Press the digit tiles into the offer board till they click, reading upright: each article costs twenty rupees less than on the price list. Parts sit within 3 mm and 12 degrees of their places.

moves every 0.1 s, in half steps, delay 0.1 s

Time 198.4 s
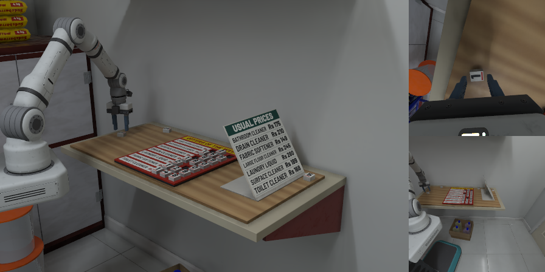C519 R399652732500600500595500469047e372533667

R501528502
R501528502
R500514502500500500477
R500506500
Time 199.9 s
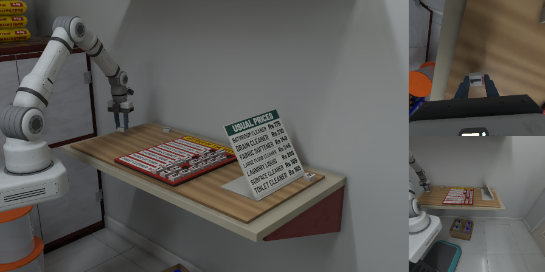C519 R403647729500600500592500461033e373530663

R572464431500548500500
R578476424500552500500
R580482427498552500500
R580490427498552500500
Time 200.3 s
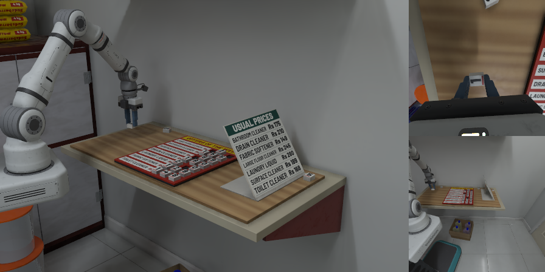C519 R418642714500600500573500431033e378525653

R580494427500552500500
R580496425500552500500
R580496427500552500500
R580498427500550500500
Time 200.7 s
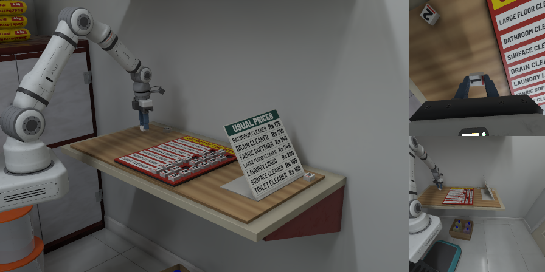C519 R435641699500600500542501409033e386524645

R580498427500550500500
R580498427498552500500
R580500427498552500500
R580502427500552500500
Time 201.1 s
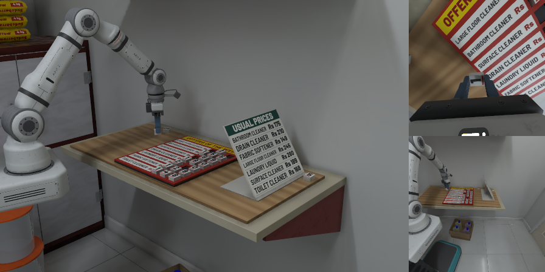C519 R451641684499600500507500400033e393524638

R578502424500552498500
R578502424499552498500
R578502426498552500500
R580506427500552500500
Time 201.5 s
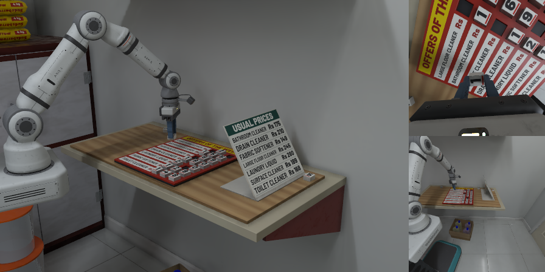C519 R467641668500600500470500405033e402527632

R580512427500550500500
R574520432500548498500
R567528438500544498500
R553532451500534500500
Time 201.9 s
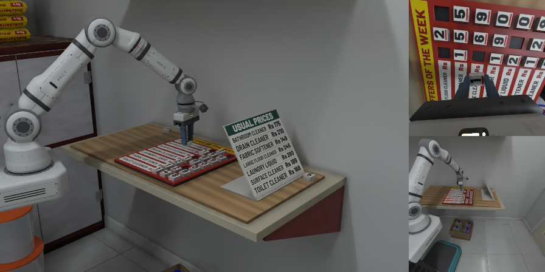C519 R482645654500600500439500421033e411533626

R537528466500524500500
R518526484
R505522495
R500514500
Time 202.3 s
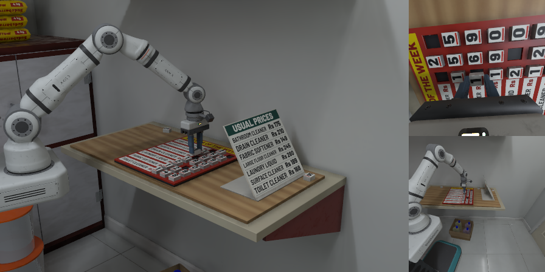C519 R487651649500600500431500428033e416537625

R498508500
hold
hold
hold
R500506500500502500500
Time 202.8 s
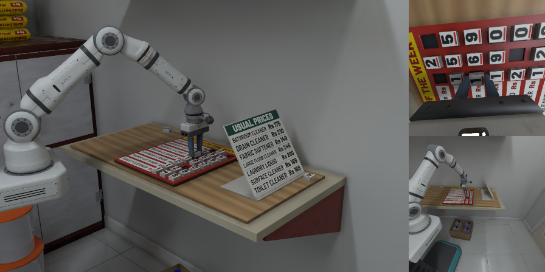C519 R487652649500600500431500428033e416538625

R500514500
R500524500
R500528500
R500532500
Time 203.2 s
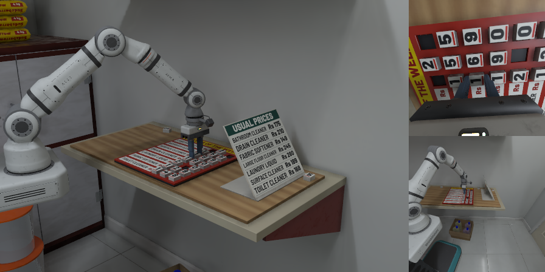C519 R487655649500600500430500428033e418539625

R500534502
R500518502
R500500502
R500496502
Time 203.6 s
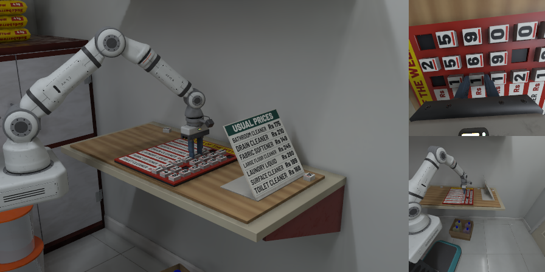C519 R488655649500600500430500428033e418539625

hold
hold
R500496502500500500510
R500498502500500500506
hold
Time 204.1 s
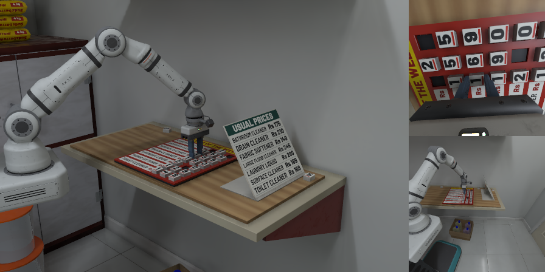C519 R488655649500600500430500428035e418539625

hold
R500496500
R500492498
R499476498
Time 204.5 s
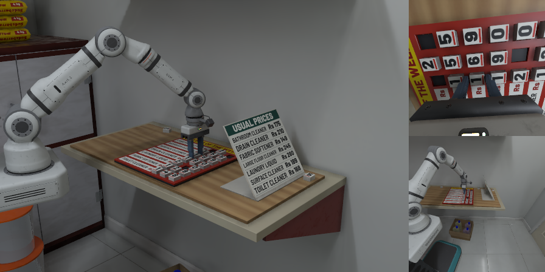C519 R488654649500600500430500428039e417539625

R497460503
R489450526500496500500
R478452554500492500503
R469464583500490500500
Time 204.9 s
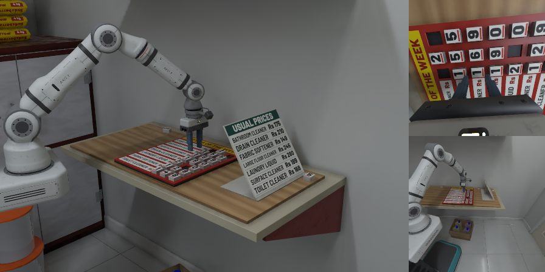C519 R486645654500600500432500426039e413535627

R461476600500488500500
R457486609500486500500
R456492611500486500500
R459496609500486500500
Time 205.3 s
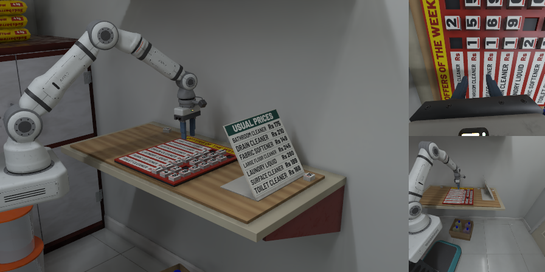C519 R477641676500600500439500421042e408535637

R459498609500486500500
R457500609502486500500
R456500611502486500500
R457500609500486500500
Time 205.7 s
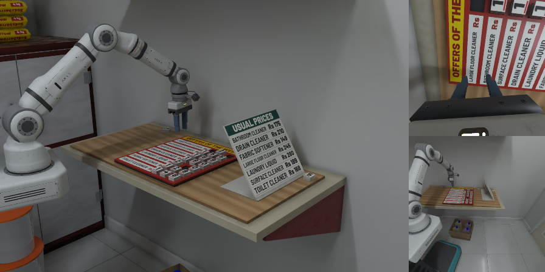C519 R469641699500600500448500415042e404539648

R459502609500486500500
R459502609502486500500
R459504609502486500500
R457510609500486500500
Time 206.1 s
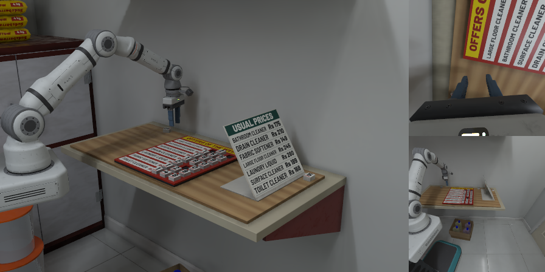C519 R461642721500600500456500410042e401546660

R457518607500486500500
R462530598502488500500
R470540581502490500500
R480540557500492500500
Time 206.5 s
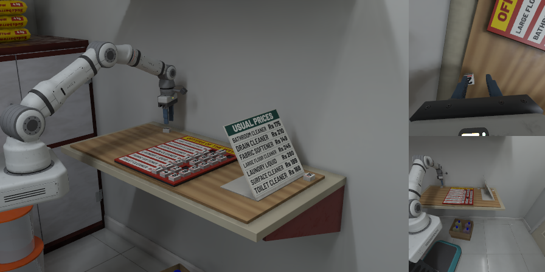C519 R453647741500600500465500406042e399559672

R488532534
R495520513
hold
R500504498
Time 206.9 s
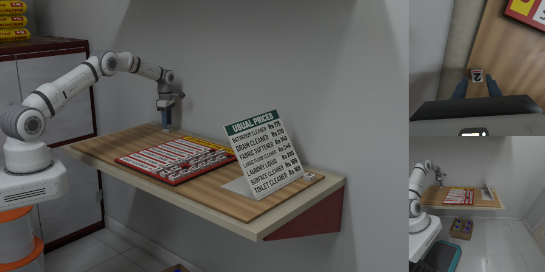C519 R452652746500600499466499406042e399565675

hold
hold
hold
R498514500
R498526500
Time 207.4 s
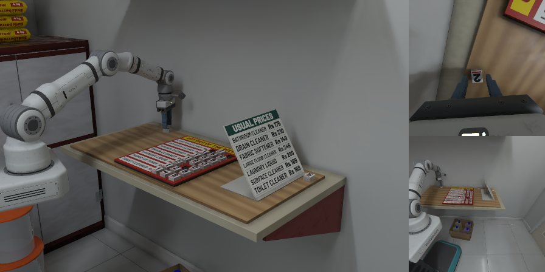C519 R452653746500600500466500406042e399565675

R500526500
R500514500502498500476
R500506498
R500504498500500500500
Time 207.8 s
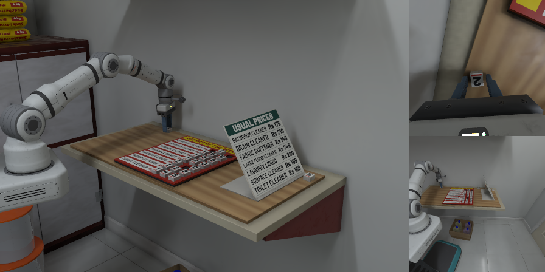C519 R451657746500600500467500406034e399566675

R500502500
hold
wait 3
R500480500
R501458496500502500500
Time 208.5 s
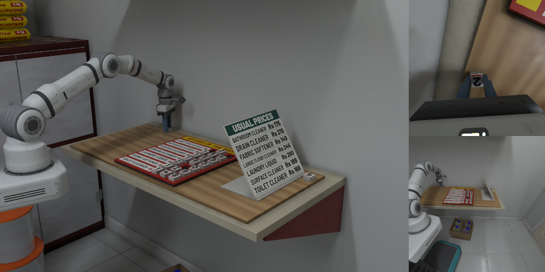C519 R452657746500600500467500406027e399566675

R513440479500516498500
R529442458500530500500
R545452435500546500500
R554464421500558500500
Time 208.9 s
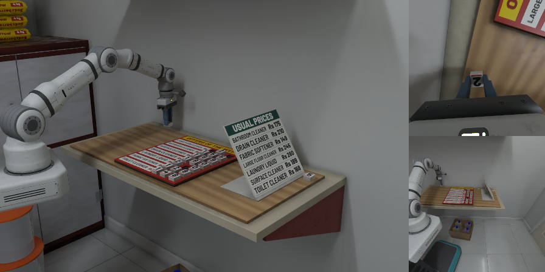C519 R455646740500600500454500411027e401558670

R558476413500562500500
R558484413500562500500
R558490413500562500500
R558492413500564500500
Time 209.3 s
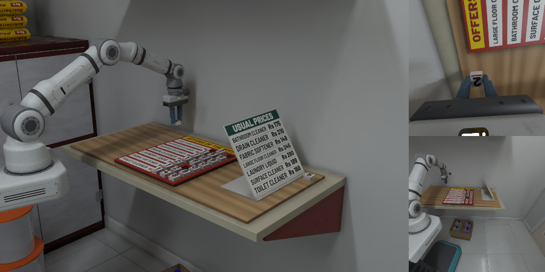C519 R467642722500600500420500440027e405550660

R558496413500564500500
R560498416500562500500
R558498415500562500500
R558500413500562500500
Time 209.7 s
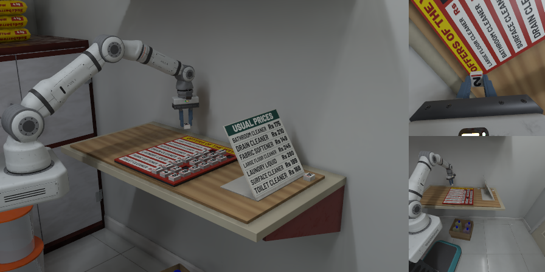C519 R479641705500600500402500481027e411548651

R558502413500564500500
R558502413498564500500
R558506413498562500500
R558510415500562500500
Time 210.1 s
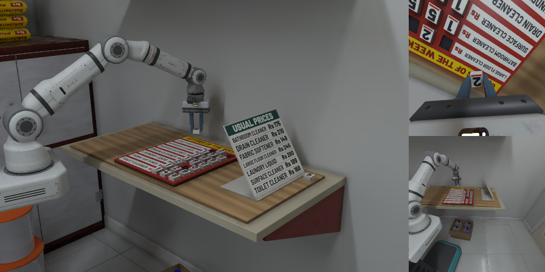C519 R491642687500600500404500526027e417548642

R555520419500558500500
R551526426500554498500
R539530444500542498500
R526528461500528500500
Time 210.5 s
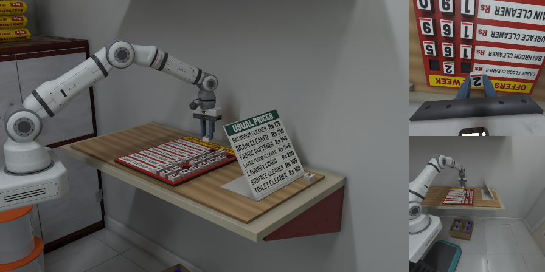C519 R502646671500600500422500562027e424552635

R513526481498514500500
R504522493
R500514500
R500508500
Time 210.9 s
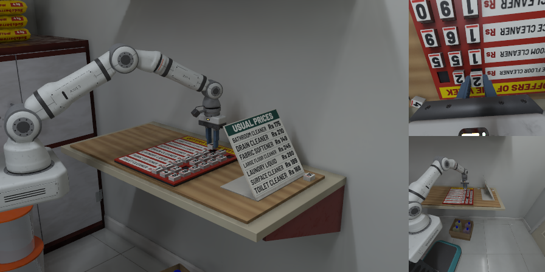C519 R504651667500600499428500569027e425555634

R500504500
hold
hold
R498504500
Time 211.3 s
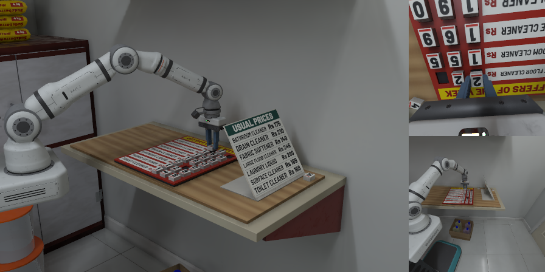C519 R504652667500600499428501569027e426555634

R498512500
R498524500500502500500
R500532500
R500536500
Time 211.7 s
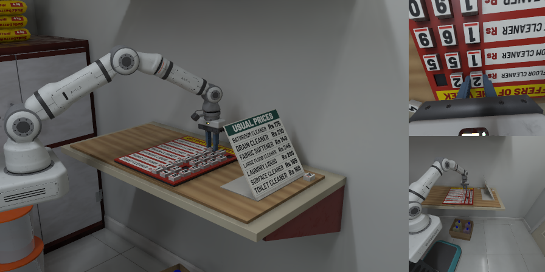C519 R504655667500600499428501570027e426557635

R500538500
R500520500
R500500500
R500494500
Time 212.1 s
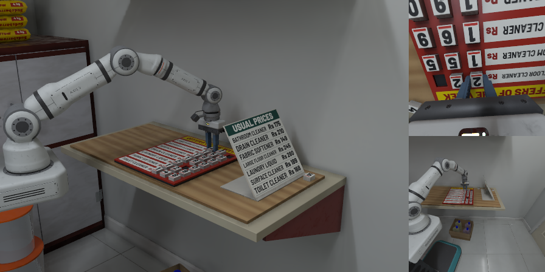C519 R504655667500600499428500570027e426557635

hold
hold
R500496500500500500510
R500496500500500500506
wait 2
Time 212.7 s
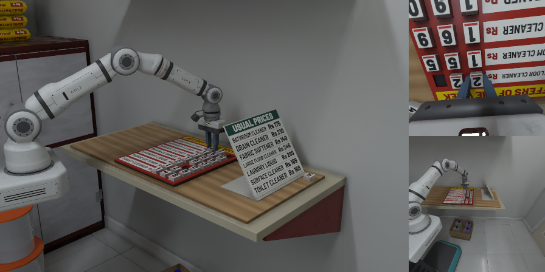C519 R504655667500600500428500570032e426556635

R498498500
R498494500
R498476500
R496456499
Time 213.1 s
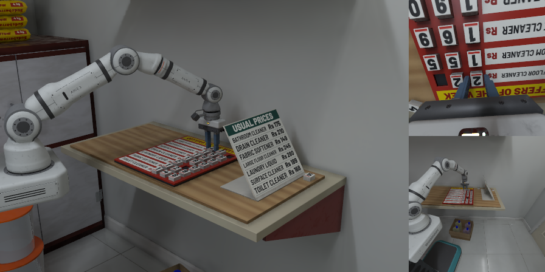C519 R504654667500600499428500570033e426555634

R480440491
R459432482
R442434476
R440442475
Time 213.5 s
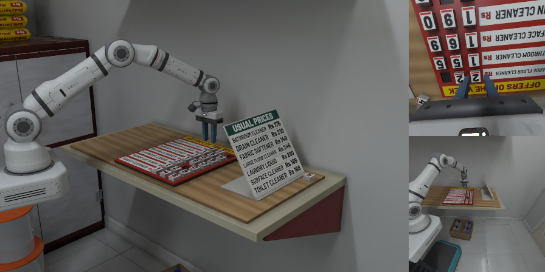C519 R499641665500600500428501570033e418543631

R455454481
R472462487
R489462495
R496462499
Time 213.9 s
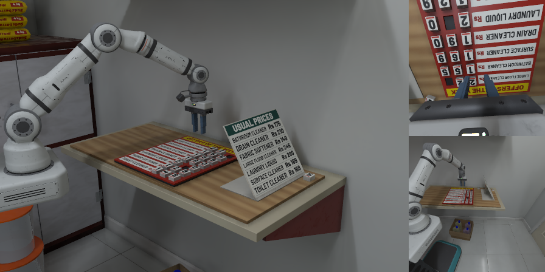C519 R490632661500600500428501570033e412534628

R500474500
hold
R500500500
hold
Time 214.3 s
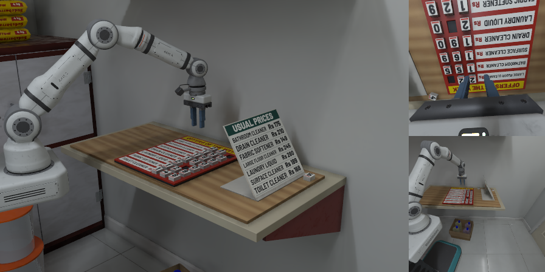C519 R490628661500600499428500570033e411533628

hold
B499500496
B498500488
B497500476
R501498496 B496500464
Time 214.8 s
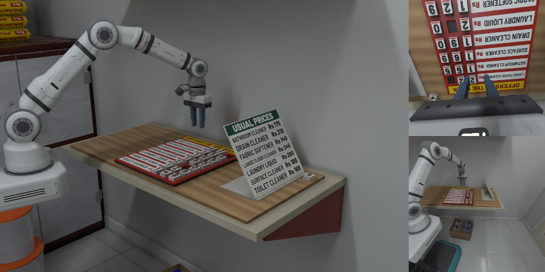C519 R490628660500600499429500570033e411533627

B495499452
B493499441
R500500498 B492498430
B491497420
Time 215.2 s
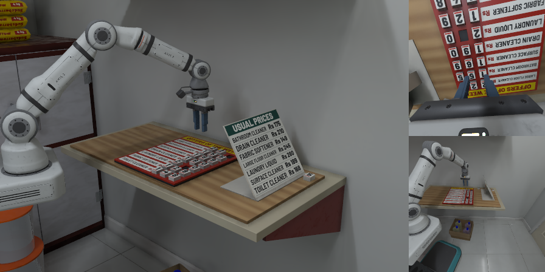C519 R494628644500600499436500577033e411533618

R500500498502502500500 B490496409
R500500498 B489495399
B489493391
B489491383
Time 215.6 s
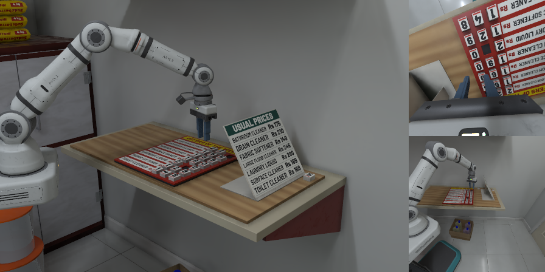C519 R496628614500600500451500587033e410533603

R500500500 B489490376
R500500498 B489488369
B489486364
B490484363
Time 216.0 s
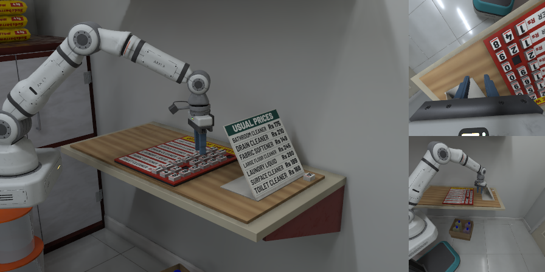C519 R491628578500600500471500596033e405533585

R498500500 B490482364
B491479368
B491477374
B491475380
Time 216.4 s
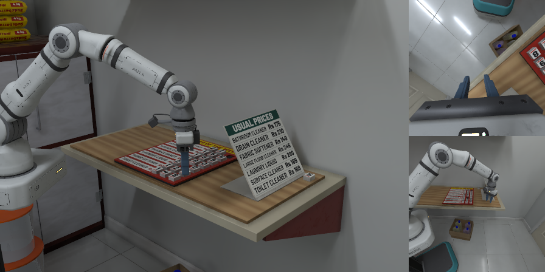C519 R478628537500600500496500600033e397533566

B492472390
R502500500 B492469397
B492467406
B493465418
